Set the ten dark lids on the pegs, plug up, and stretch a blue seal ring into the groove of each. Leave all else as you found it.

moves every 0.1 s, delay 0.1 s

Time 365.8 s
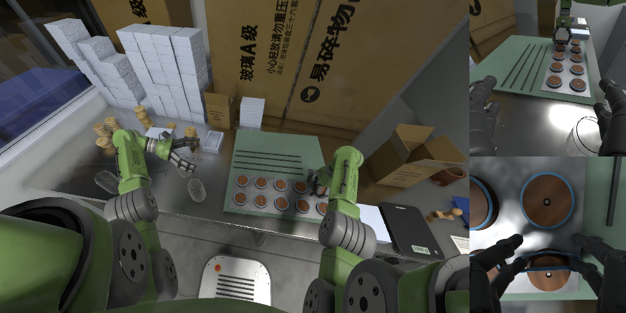C552 R598680340489599501512500599060t519462646i518538647m482538647r482462647e568610271 L455634356591540504504501400126t519573646i518427647m482427647r482573647e433603285

R512498497500500503500
R513498498501500504500
R513497498501500504500
R513497497500500503500
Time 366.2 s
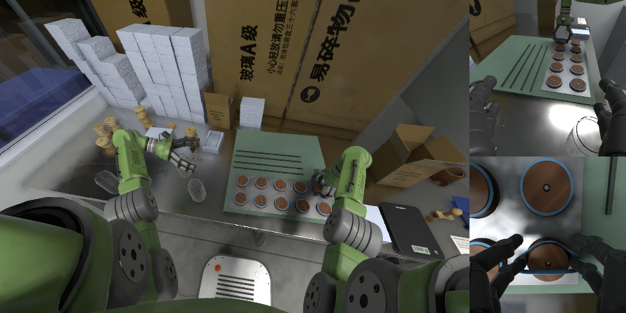C552 R603679339484599502512500599060t519462646i518538647m482537646r482462647e572609273 L455634356591540504504501400126t519573646i518427647m482427647r482573647e433603285

R514496497500500503500m500506500
R514496497501500503500r500494500
R514495497501500504500
R514495498501500505500
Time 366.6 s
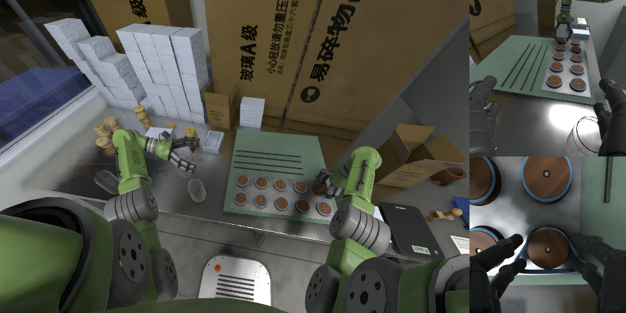C552 R608678339479598502512500599060t519462646i518538647m482537646r482462647e576607274 L455634356591540504504501400126t519573646i518427647m482427647r482573647e433603285

R512495498501500506500m500507500
R509495498501500507500
R507495498501500507500
R503497499501500507500m500499500r500499500
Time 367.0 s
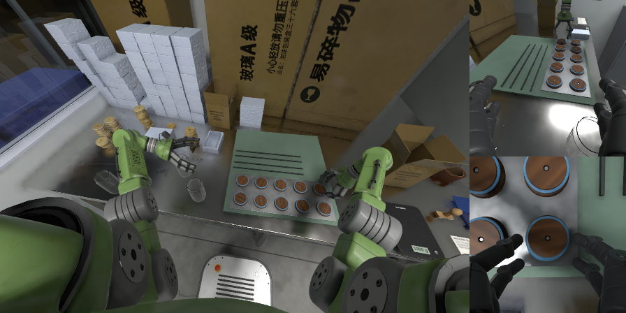C552 R611676338470595503512500599060t519462646i518538647m482542646r482458647e581605276 L455634356591540504504501400126t519573646i518427647m482427647r482573647e433603285

R502497499501500507500m500496500r500504500
R500498499501500507500m500495500r500505500
R501498499501500507500
R502498499501500509500
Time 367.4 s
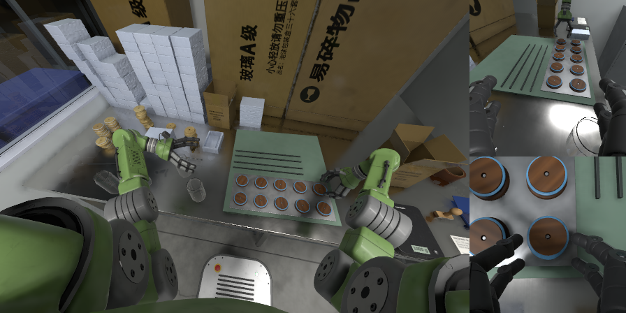C552 R612676338460592504512500599060t519462646i518538647m482539646r482460647e586602278 L455634356591541504504501400126t519573646i518427647m482427647r482573647e433603285

R503498499501500511500
R506499498502500514500
R507500498502500516500
R505499498502501511500
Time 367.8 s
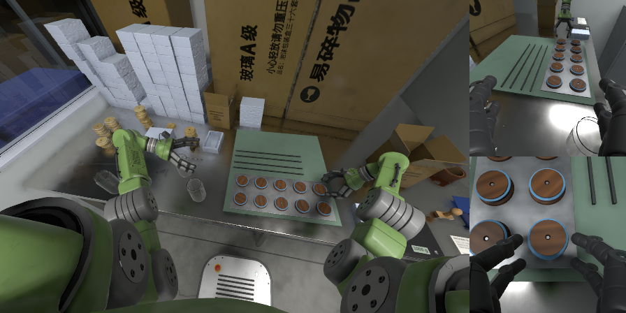C552 R613675338445583506512501599060t519462646i518538647m482539646r482461647e594600281 L455634356591540504504501400126t519573646i518427647m482427647r482573647e433603285

Re504520499
R499499498500500501500
hold
Re495521496
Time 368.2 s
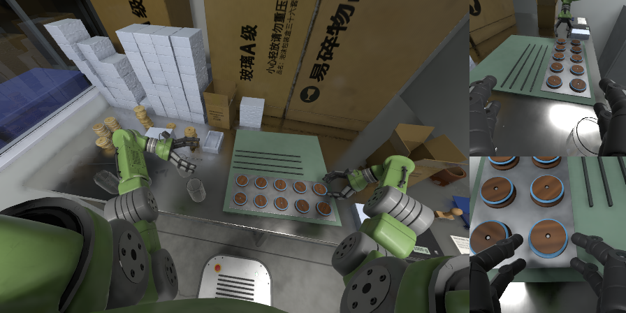C552 R614675338439579507512501599060t519462646i518538647m482539646r482461647e599600283 L455634356591541504504501400126t519573646i518427647m482427647r482573647e433603285

hold
hold
hold
hold
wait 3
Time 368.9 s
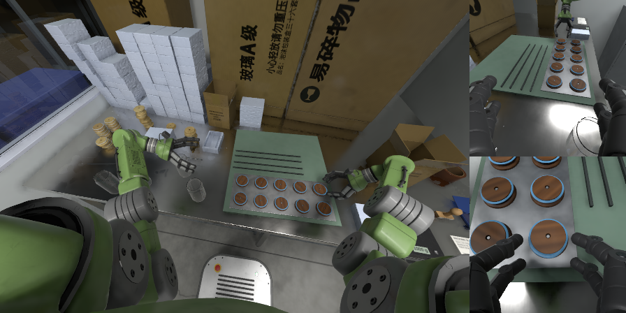C552 R614675338439579507512501599060t519462646i518538647m482539646r482461647e599600283 L455634356591541504504501400126t519573646i518427647m482427647r482573647e433603285

hold
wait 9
R501498508500500498500
R503498517500500497500
R504497522501500496500
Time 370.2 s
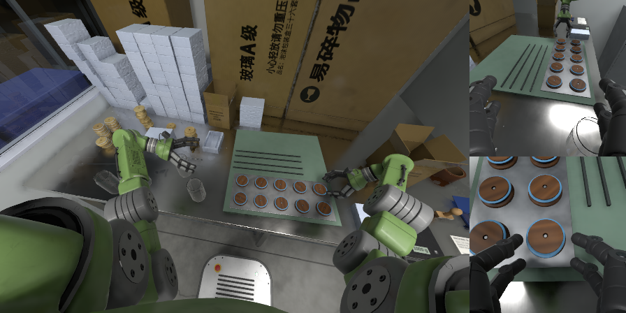C552 R614675340440580507512501599060t519462646i518538647m482539646r482462647e599599284 L455634356591541504504501400126t519573646i518427647m482427647r482573647e433603285

R504499520501500496500
R502507513
R500513504
R496511500
